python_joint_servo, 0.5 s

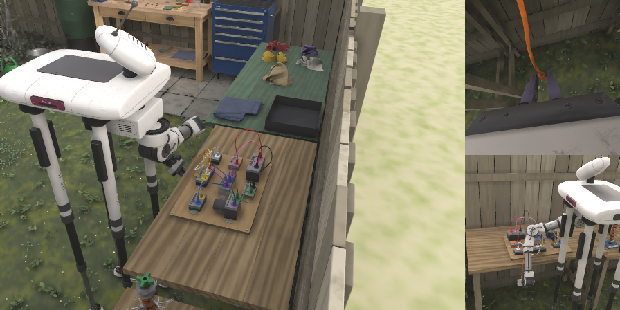R joints -81 79 -134 82 75 -95 -8, 197 431 653, 76 1 -65, 1 -100 0, 19. Torso joints 664. Base. Camera 868 -1113 1984, -21 79 -57, 96 29 4
arm.servo_j([-1.413, 1.382, -2.337, 1.423, 1.303, -1.652, -0.134])
arm.gripper.move(0.019)
torso.move(0.664)
base.move(0.000, 0.000, 0.000)

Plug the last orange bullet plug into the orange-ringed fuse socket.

arm.servo_j([-1.414, 1.401, -2.317, 1.445, 1.315, -1.676, -0.131])
arm.gripper.move(0.000)
